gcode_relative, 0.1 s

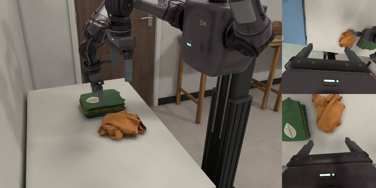R 527 -118 192, -11 0 -99, 2 100 0, 110. L 502 102 379, 0 0 -100, 0 -100 0, 110. Base. Camera 774 839 685, -38 -81 -44, -91 42 1

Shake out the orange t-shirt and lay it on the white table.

T1 G91 G1 X0.1 Y-0.2 Z-1.4
T2 G91 G1 X-5.0 Y-1.8 Z-3.3 A0.0 B0.0 C-2.0 S110.0
